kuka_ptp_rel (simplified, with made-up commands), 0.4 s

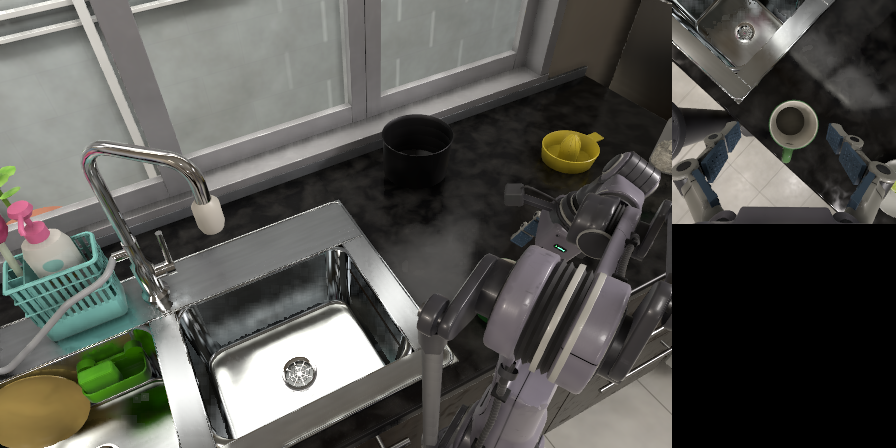R joints 63 -8 119 24 96 -103, 217 -209 996, 32 28 -91, 66 -75 0, 106. Camera -123 222 1616, 65 -27 -71, -44 -90 -6

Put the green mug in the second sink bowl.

PTP_REL {A1 0.16, A2 1.63, A3 0.39, A4 -0.30, A5 0.75, A6 -2.83}
